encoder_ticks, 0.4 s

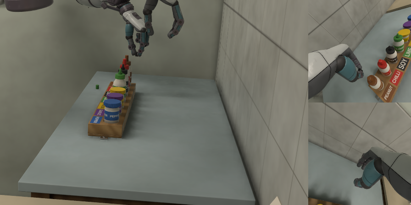R joints 120 23 -81 98 60 -88 71, 778 68 337, 0 0 -100, 100 3 0, 46, tips 21 24 153, 34 91 154, 9 91 154. L joints 62 88 -38 119 78 -51 14, 620 433 190, 3 0 -100, -94 35 -3, 0, tips 21 -43 153, 24 -71 155, 9 -56 79. Torso joints 455. Base. Camera 1040 -1432 554, -17 94 -29, 98 20 7
3418,2312,1122,3162,2736,1043,2860,46,21,24,153,34,91,154,9,91,154,2749,3046,1610,3407,2937,1466,2205,0,21,-43,153,24,-71,155,9,-56,79,455,0,0,2048

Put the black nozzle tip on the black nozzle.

3418,2313,1122,3162,2735,1043,2860,46,21,24,153,34,91,154,9,91,154,2823,2952,1598,3493,2858,1347,2323,0,22,-52,150,25,-63,153,9,-56,79,455,0,0,2048
